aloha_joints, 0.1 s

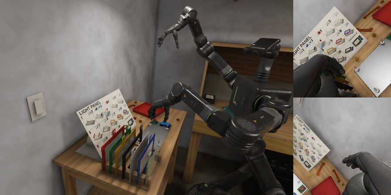R joints 130 21 -75 54 -97 104 -147, 519 -162 575, 0 0 -100, 100 0 0, 96, tips 15 -12 123, 21 106 124, 4 106 125, -13 107 122, -28 104 102. L joints 88 47 -76 101 72 -67 28, 532 157 216, 3 0 -100, -88 46 -3, 52, tips 15 -11 125, 21 -78 126, 4 -78 126, -13 -78 122, -28 -73 109. Torso joints 361. Base. Camera 531 960 656, 9 -92 -37, -99 -12 6
[1.528, 0.815, -1.332, 1.766, 1.261, -1.178, 0.492, 0.54, 0.015, -0.011, 0.125, 0.021, -0.078, 0.126, 0.004, -0.078, 0.126, -0.013, -0.078, 0.122, -0.028, -0.073, 0.109, 2.271, 0.360, -1.315, 0.946, -1.697, 1.815, -2.565, 1.00, 0.015, -0.012, 0.123, 0.021, 0.106, 0.124, 0.004, 0.106, 0.125, -0.013, 0.107, 0.122, -0.028, 0.104, 0.102, 0.361, 0.000, 0.000, 0.000]

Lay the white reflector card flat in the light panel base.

[1.544, 0.852, -1.307, 1.646, 1.303, -1.203, 0.409, 0.34, 0.015, -0.021, 0.125, 0.021, -0.065, 0.126, 0.004, -0.065, 0.126, -0.013, -0.066, 0.122, -0.028, -0.068, 0.109, 2.269, 0.361, -1.316, 0.947, -1.697, 1.815, -2.564, 1.00, 0.015, -0.012, 0.123, 0.021, 0.106, 0.124, 0.004, 0.106, 0.125, -0.013, 0.107, 0.122, -0.028, 0.104, 0.102, 0.360, 0.000, 0.000, 0.000]
